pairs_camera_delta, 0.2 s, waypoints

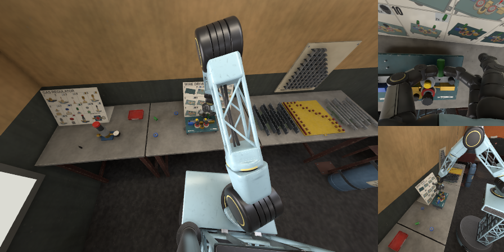R 162 -86 1067, 6 46 89, 99 -12 0, 10, tips 0 -18 158, 30 95 176, 0 15 160, -30 99 175. Base. Camera 1768, 0 -56 -83

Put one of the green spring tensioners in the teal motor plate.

position x=+0 y=+3 z=+4 grip=-10 thumb thumb_x=+0 thumb_y=+8 thumb_z=-4 index index_x=+0 index_y=+0 index_z=+0 middle middle_x=+0 middle_y=-12 middle_z=-6 ring ring_x=+0 ring_y=+0 ring_z=+0 | base forward=+0 left=+0 turn_left=+0.0
